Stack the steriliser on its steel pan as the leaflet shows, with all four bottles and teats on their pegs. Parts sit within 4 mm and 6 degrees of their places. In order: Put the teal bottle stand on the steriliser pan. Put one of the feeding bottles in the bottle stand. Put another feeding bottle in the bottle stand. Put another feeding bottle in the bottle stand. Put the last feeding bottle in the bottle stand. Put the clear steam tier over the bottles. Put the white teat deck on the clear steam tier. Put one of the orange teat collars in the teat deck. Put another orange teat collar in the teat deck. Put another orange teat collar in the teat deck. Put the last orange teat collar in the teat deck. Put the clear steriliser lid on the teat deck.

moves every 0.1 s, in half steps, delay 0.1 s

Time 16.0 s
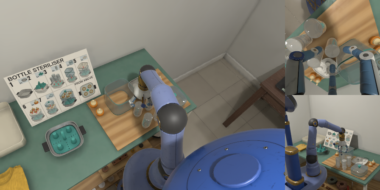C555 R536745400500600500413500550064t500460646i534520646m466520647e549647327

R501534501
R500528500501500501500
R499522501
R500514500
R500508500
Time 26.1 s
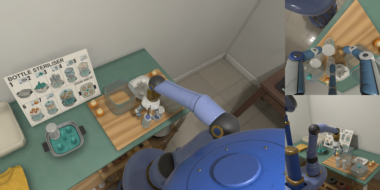C555 R546740382500600500425500566064t500460646i535520647m466520647e592648322

R511516502
R504512501
R501506501
hold
hold
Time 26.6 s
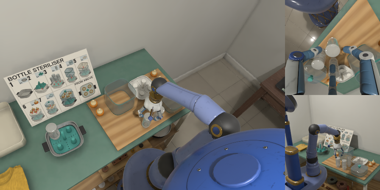C555 R549744382501600500425501566064t500460646i535520647m466520647e592648322

R501512501
R500526503500500503500
R500534503
R500536500
R500528500
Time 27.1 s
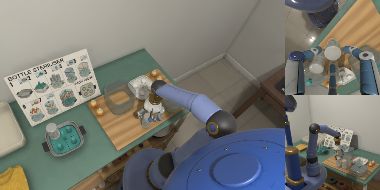C555 R549749383499600500425500566064t500460646i535520647m466520647e590647323

R500520500
R500514500
R500510500
hold
hold
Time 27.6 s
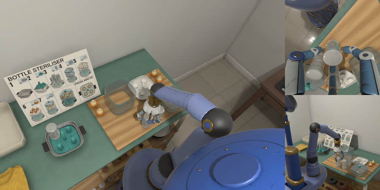C555 R549754383499600500425500566064t500460646i535520647m466520647e586647325

R500500500
hold
Rt500502501i497498500m502498500
Rt500508501i492496500m507495500
Rt500512500i490494500m510494500
Rt500508498i490494497m510494497
Rt500502500i498499500m501499500
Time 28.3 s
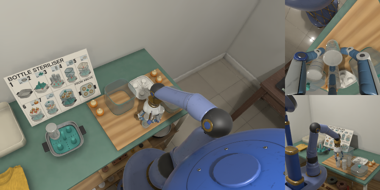C555 R549754383499600500425499566046t500469647i527516647m473516647e586647325

Rt500507498i492495497m507496498
Rt500518494i479488491m520489492
Rt500527488i468481482m532482482
R500496500t500527487i468481481m532482481
R500480500t500524489i471483483m529484484
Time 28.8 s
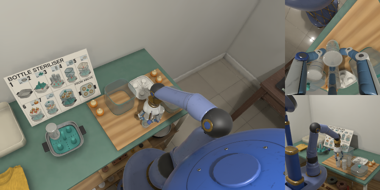C555 R549754383499600500425499566042t500472646i525515646m475514646e586647325

R497462500t500522491i473484486m527485486
R486446495t500520492i474484487m525485487
R468440488500504500500i475485488m524486488e521504489
R438446477500506500500t500519492i476485488e498498493
R413458468499510499500m523487488e470492500
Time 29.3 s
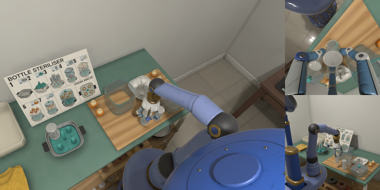C555 R546744382499600501426499567042t500472646i525515646m475515646e591647322

R399468463499512499500i477486489m523487489
R394474462499512501500t500518493
R396478461499512501500
R394480462499514501500
R393478461499516501500
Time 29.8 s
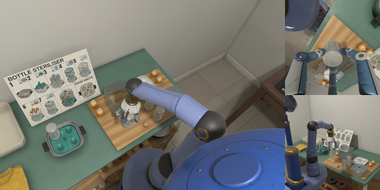C555 R518735371501600501434500575042t500472646i526515646m475515646e578645321

R393478461499514501500
R394478462499514501500
R394478462499516501500
R393478461500516503500
R396478461500516503500
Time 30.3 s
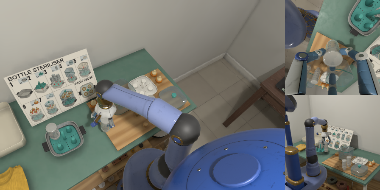C555 R491729361501600500445501583042t500472646i526515646m475515646e557644317

R397478462499516501500e416520474
R394478462499514501500
R394478462500514503500
R394480462500514503500
R394484462500514503500
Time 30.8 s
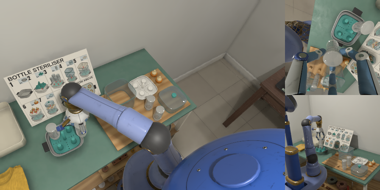C555 R466724352501600500456500590042t500472646i526515646m475515646e535650311

R394492462499512501500
R410508468499510501500
R426526474
R452544484500504503500
R474554493i478486489m522487489
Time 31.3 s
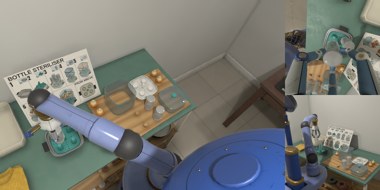C555 R442724343501600500464501593042t500472646i526515646m475515646e516662309

R491546498
R499534499
R500522500e495504490
R500512500
R501506501
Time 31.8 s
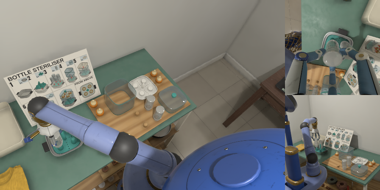C555 R439735342500600500465500594042t500472646i526515646m475515646e512665307

hold
hold
hold
R501516499501500499500
R503536500
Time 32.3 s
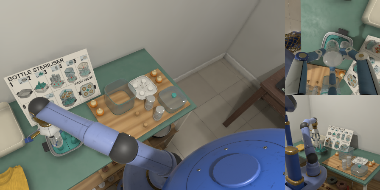C555 R439736342500600500465500594042t500472646i526515646m475515646e512665307

R500550500501500499500
R500550500
R500538500
R501526501
R501518501
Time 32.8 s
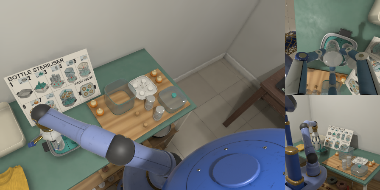C555 R439747342501600501465500594042t500472646i526515646m475515646e510667306

R500512500
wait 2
R500502500
hold
Rt500514495i482489493m517490493
Rt500505498i494496498m506496498
Rt500499500i501500500m499500500
Rt500499500i501501500m499501500
Rt500499500i501501500m499501500
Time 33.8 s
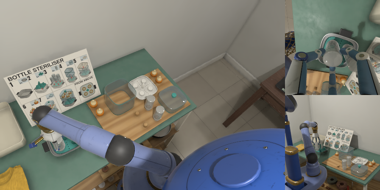C555 R439750342501600501465500594046t500470646i527516647m473515646e510667306

Rt500498500i501501500m499501500
Rt500494500i505502500m496503500
Rt500491500i507504500m493504500
Rt500493500
Ri503502500
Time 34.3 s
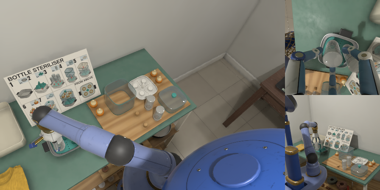C555 R439750342501600501465500594057t500463646i532518647m469518646e509667306

R500496500
R500480500
R503460503
R513444506500502500500
R525436514
